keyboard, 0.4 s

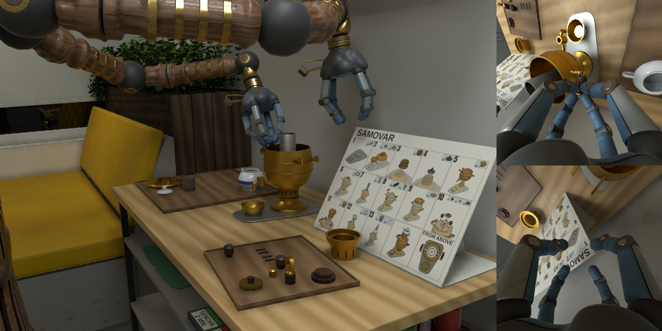R 273 150 1242, 16 98 -12, 90 -9 43, 64, tips 0 -42 179, 42 0 179, 0 42 179, -42 0 179. L 58 246 1469, 22 86 -46, -90 36 25, 14, tips 0 17 179, 17 0 179, 0 -17 179, -17 0 179. Base. Camera 451, -1 22 98, 100 4 0

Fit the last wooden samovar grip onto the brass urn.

R> d51 r6 s67 k11 q27 j6
